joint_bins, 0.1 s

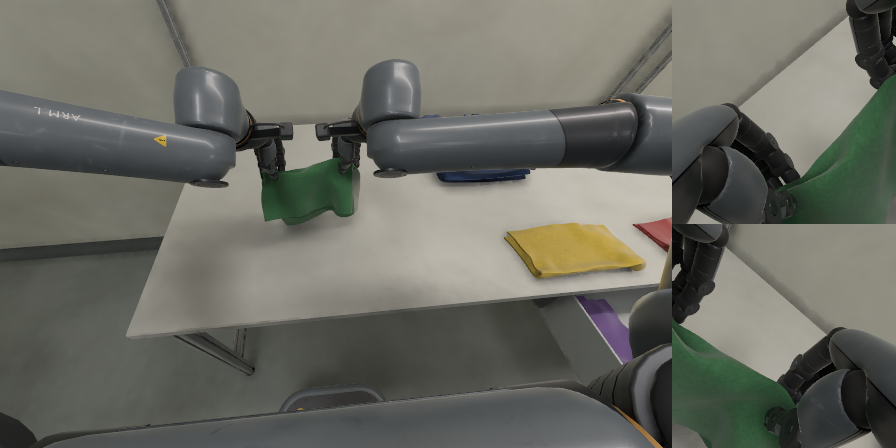R joints 84 69 -78 130 58 -67 80, 544 -59 1020, 1 6 -100, 99 16 2, 2, tips 22 43 121, 25 63 125, 6 60 126, -13 53 121. L joints 118 72 -116 131 63 -49 91, 544 83 1017, -1 -7 -100, -99 11 0, 4, tips 13 -40 122, 25 -60 125, 6 -60 127, -13 -52 121. Torso joints 618. Base. Head -5 52. Camera 125 -6 1365, 61 -5 -79, -9 -100 0

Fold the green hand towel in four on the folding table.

128 128 128 128 128 128 128 0 128 128 128 128 128 128 128 128 128 128 128 128 128 128 128 128 128 128 128 0 128 128 128 128 128 128 128 128 128 128 128 128 128 128 128 128 128 128
